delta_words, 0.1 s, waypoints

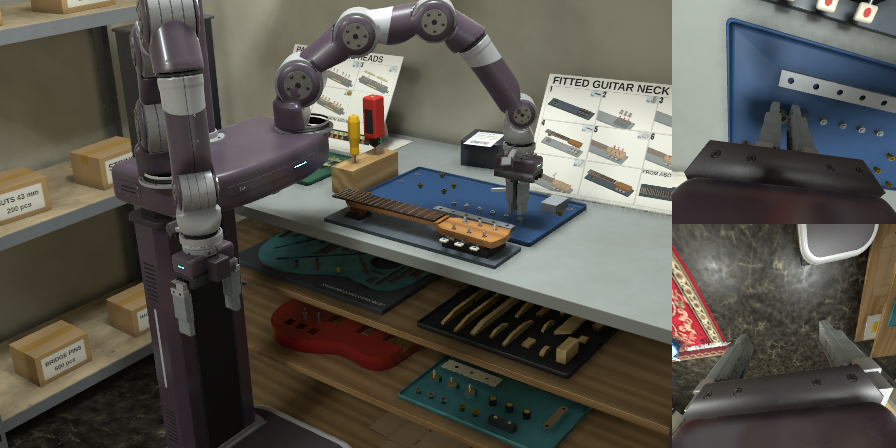R -244 681 1256, 0 100 0, 63 0 77, 94. L 373 721 1772, 0 100 0, -78 0 62, 14. Base. Camera 767, -2 39 92, 100 5 0

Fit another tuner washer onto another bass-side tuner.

R left 1 tipaway 0 L left 20 up 40 near 30 ccw 12 close 5 B501500500
